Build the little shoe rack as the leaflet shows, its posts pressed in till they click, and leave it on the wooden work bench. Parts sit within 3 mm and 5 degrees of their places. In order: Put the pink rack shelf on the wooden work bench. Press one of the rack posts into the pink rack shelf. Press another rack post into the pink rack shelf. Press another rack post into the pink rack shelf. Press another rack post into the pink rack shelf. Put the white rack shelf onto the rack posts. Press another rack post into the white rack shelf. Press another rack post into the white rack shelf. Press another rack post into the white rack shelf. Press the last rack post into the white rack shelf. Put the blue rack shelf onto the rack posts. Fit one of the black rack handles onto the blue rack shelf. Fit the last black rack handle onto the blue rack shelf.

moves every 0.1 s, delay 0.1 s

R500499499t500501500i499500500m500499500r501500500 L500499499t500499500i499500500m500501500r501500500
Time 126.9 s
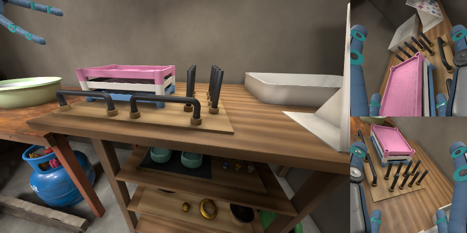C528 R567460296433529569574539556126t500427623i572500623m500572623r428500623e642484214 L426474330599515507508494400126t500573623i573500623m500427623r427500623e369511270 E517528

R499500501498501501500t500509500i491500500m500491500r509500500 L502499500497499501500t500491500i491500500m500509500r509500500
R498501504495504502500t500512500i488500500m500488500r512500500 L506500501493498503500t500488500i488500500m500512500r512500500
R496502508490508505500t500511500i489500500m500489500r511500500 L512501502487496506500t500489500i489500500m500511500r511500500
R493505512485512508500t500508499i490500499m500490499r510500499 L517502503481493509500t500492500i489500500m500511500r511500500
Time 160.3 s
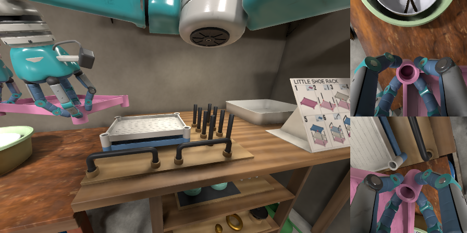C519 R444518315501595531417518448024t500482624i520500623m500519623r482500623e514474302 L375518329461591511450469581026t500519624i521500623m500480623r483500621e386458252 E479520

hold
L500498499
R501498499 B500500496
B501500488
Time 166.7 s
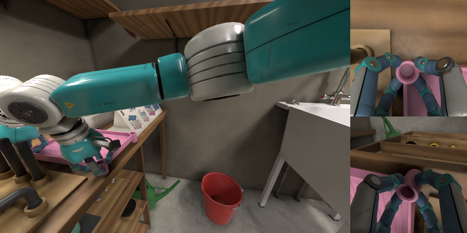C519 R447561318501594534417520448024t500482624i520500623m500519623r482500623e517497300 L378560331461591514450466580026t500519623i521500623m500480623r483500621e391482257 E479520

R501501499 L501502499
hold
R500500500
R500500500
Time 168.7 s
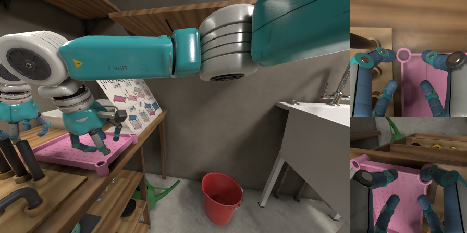C519 R456540321501594535417520448042t500472623i528500623m500528623r472500624e528487311 L385540331463592516448466579050t500532623i532500623m500468623r467500623e388469255 E479520

R555486518505501498500 L532486499509494487500
R559488519505501498500 L540486499509494486500e494492495
R561488519505501498500e530497512 L545486499509494486500e497492496
R561488519505500497500e556494513 L547486499510494486500
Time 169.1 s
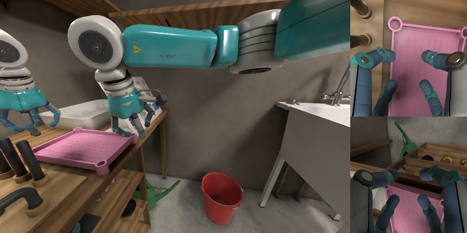C519 R480535329505591542417527451042t500472623i528500623m500528623r472500624e550485320 L400534331479595525436468569050t500532623i532500623m500468623r468500623e385466252 E479520

R561488520505500498500 L547488498509494485500
R563488520505501498500 L547487499509494485500
R561488519505501498500 L547487499509494486500
R561488520506501498500 L546487498510493486500
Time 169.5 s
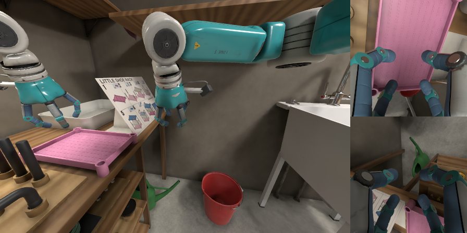C519 R507530337508587549418533454042t500472623i528500623m500528623r472500624e576481323 L421529331497593537423474558050t500532623i532500623m500468623r468500623e385465252 E479520

R561488520506501498500 L541489498509494487500
R562488519505501498500e560482483 L535491498507496489500
R559488518505501498500e556482479 L527492499504498493500
R555489517505501498500e549483477 L519493499
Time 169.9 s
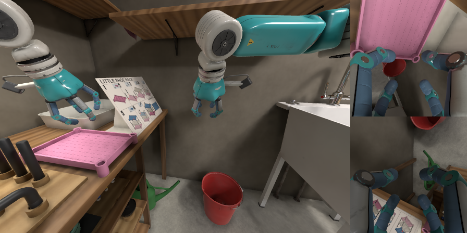C519 R533526346511582556418539458042t500472623i528500623m500528623r472500624e601475316 L438526331509587548415481550050t500532623i532500623m500468623r468500623e386467253 E479520

R548491515503500498500e541486477 L510497499
R539491513502500499500e531488479
R527492509e521489484
R518496505 L500499499
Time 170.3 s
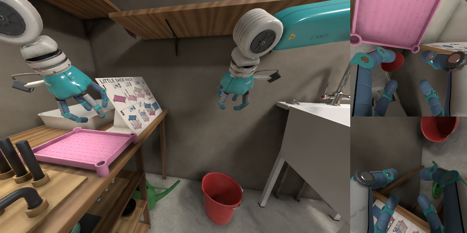C519 R552522352512580559419543460042t500472623i528500623m500528623r472500624e616469307 L442524331510587548415482549050t500532623i532500623m500468623r468500623e387466254 E479520

R509497502
hold
hold
R500499499
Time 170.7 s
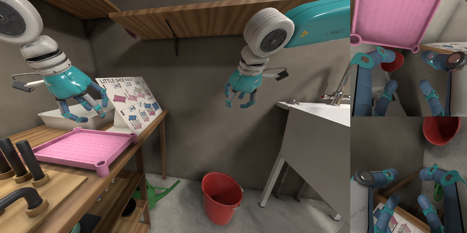C519 R555521353512579559419543460042t500472623i528500623m500528623r472500624e617467306 L442524331510587548415482549050t500532623i532500623m500468623r468500623e387466254 E479520

hold
hold
R500499500
hold
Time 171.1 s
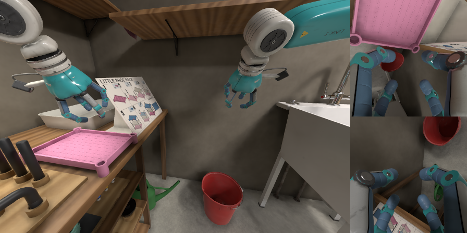C519 R555521353513579559419543460042t500472623i528500623m500528623r472500624e617468306 L442524331510587548415482549050t500532623i532500623m500468623r468500623e387466254 E479520

hold
R500499499
hold
hold
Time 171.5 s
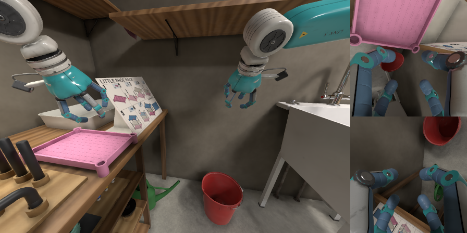C519 R555521353512579559419543460042t500472623i528500623m500528623r472500624e617468306 L442524331510587548415482549050t500532623i532500623m500468623r468500623e387466254 E479520

B500500502
B499500508
B498500516
B497500525
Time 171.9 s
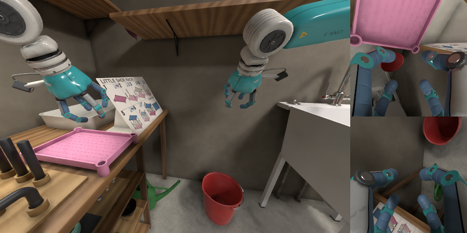C519 R555522353513580559419543460042t500472623i528500623m500528623r472500624e617468306 L442524331510587548415482549050t500532623i532500623m500468623r468500623e387466253 E479520

R500498499 L500498498 B495501533
R499499500 L499499499500499500500 B494502541
B493503548
B493505555
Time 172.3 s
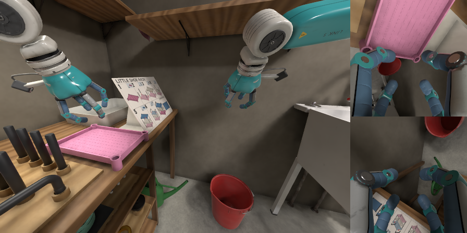C519 R555522353512579559419543460042t500472623i528500623m500528623r472500624e616468308 L441524331509587548415482549050t500532623i532500623m500468623r468500623e386466252 E479520

B492506563
R499499500 B491508571
L499498499 B490510579
B490512587
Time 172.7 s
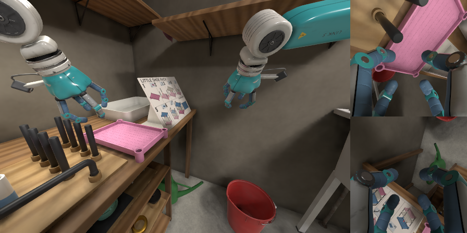C519 R555522353512579559419543460042t500472623i528500623m500528623r472500624e615468309 L441524331509587548415482549050t500532623i532500623m500468623r468500623e386466251 E479520

R499499500 B489513594
B489516597
L500499500 B489518600
R499499500 B488521601
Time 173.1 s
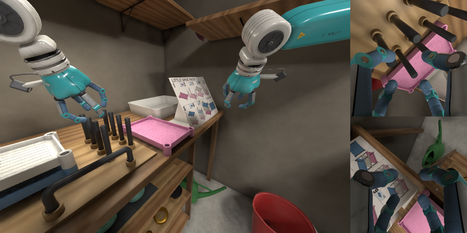C519 R554522354512579559419543460042t500472623i528500623m500528623r472500624e614468310 L441524331509587548415482549050t500532623i532500623m500468623r468500623e385466250 E479520

B488523600
L501499499 B488526602
B488529599
B488531593
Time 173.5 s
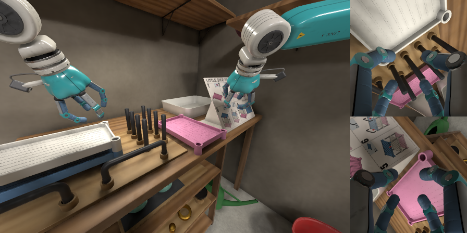C519 R554522353512579559419543460042t500472623i528500623m500528623r472500624e614468309 L441524331509587548415482549050t500532623i532500623m500468623r468500623e386466250 E479520

B488534590
B489536585
B489539578
B489541568
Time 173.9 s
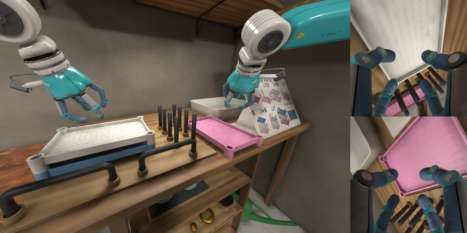C519 R554522353512579559419543460042t500472623i528500623m500528623r472500624e615468309 L441524331509587548414482549050t500532623i532500623m500468623r468500623e386466251 E479520

B490544559
R501498499 B491546556
R500498499 B492547548
B494549541
